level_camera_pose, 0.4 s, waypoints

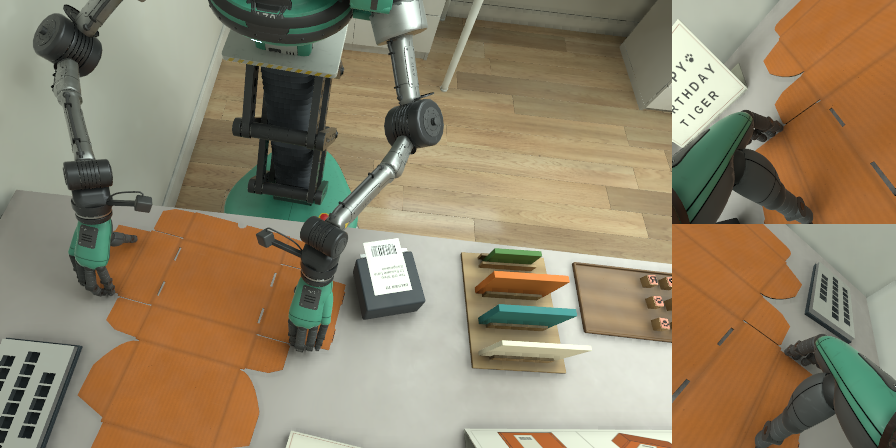R -406 820 307, 2 100 8, -24 8 -97, 96, tips 15 -12 123, 21 106 124, 5 109 125, -13 107 122, -28 104 102. L -18 819 206, 3 100 9, 24 -10 97, 96, tips 15 12 123, 21 -106 124, 4 -108 125, -13 -107 122, -28 -104 102. Base. Camera 1689, 5 89 45, 100 -6 0
R398705327502600508476508403096t500500500i500500500m500500500r500500500l500500500 L495705301503600509524490597096t500500500i500500500m500500500r500500500l500500500 B500500500

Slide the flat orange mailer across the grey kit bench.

R397706337502600510482510402096i500499500m499493501 L495705317503599511517489598096i500501500m501504501 B499499500
